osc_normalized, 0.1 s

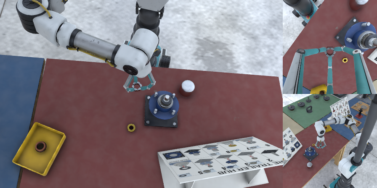R 452 18 113, 1 0 -100, 93 38 1, 30, tips 0 -21 198, 19 12 199, -18 11 199. Base. Camera 942 42 1116, -42 0 -91, -19 98 9

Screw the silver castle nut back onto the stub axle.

[0.035, 0.096, 0.101, 0.001, 0.001, 0.111, 0.83, 0.000, 0.013, -0.007, -0.014, -0.006, -0.013, 0.012, -0.007, -0.013, 0.000, 0.000, 0.000]
